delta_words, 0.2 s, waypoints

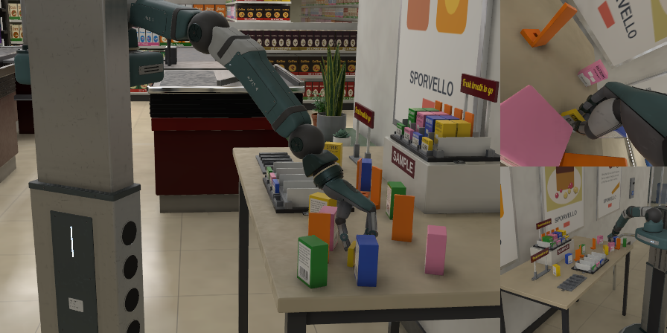R 218 470 1231, -7 96 -26, 93 -3 -37, 8, tips 15 34 124, 21 57 126, 4 58 125. Base. Camera 1348, 0 24 97, 100 -1 0

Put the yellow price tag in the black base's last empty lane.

R up 25 tipaway 0 close 8t500505499i500496499m500498499
